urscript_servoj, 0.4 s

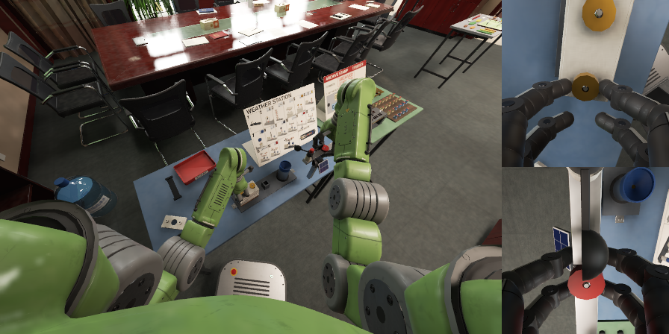R joints 6 12 83 19 119 149 74, 575 -246 273, 0 0 -100, 78 63 0, 16, tips 19 -15 145, 18 17 145, -18 17 145, -18 -16 145. L joints -16 -38 85 57 132 131 -164, 418 99 120, 0 0 -100, -68 -73 0, 24, tips 19 19 147, 18 -20 147, -18 -19 146, -18 18 146. Torso joints 747. Base. Camera 105 6 802, 56 6 -83, 10 -99 0
servoj([0.0977, 0.2139, 1.4407, 0.3230, 2.0738, 2.6072, 1.2925]) # right
rq_move(222) # right
set_thumb([0.019, -0.015, 0.145]) # right
set_index([0.018, 0.017, 0.145]) # right
set_middle([-0.018, 0.017, 0.145]) # right
set_ring([-0.018, -0.016, 0.145]) # right
servoj([-0.2875, -0.6611, 1.4877, 0.9898, 2.3053, 2.2878, -2.8659]) # left
rq_move(207) # left
set_thumb([0.019, 0.019, 0.147]) # left
set_index([0.018, -0.020, 0.147]) # left
set_middle([-0.018, -0.019, 0.146]) # left
set_ring([-0.018, 0.018, 0.146]) # left
set_torso([0.747])
set_base([0.000, 0.000, 0.0000])

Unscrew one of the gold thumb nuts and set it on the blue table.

servoj([0.0977, 0.2145, 1.4445, 0.3201, 2.0715, 2.6099, 1.2904]) # right
rq_move(251) # right
set_thumb([0.019, 0.022, 0.121]) # right
set_index([0.019, -0.037, 0.097]) # right
set_middle([-0.018, -0.036, 0.100]) # right
set_ring([-0.018, 0.035, 0.104]) # right
servoj([-0.2984, -0.6593, 1.4601, 1.0255, 2.2965, 2.2954, -2.7229]) # left
rq_move(243) # left
set_thumb([0.019, 0.005, 0.142]) # left
set_index([0.018, -0.001, 0.140]) # left
set_middle([-0.018, -0.002, 0.140]) # left
set_ring([-0.018, 0.001, 0.140]) # left
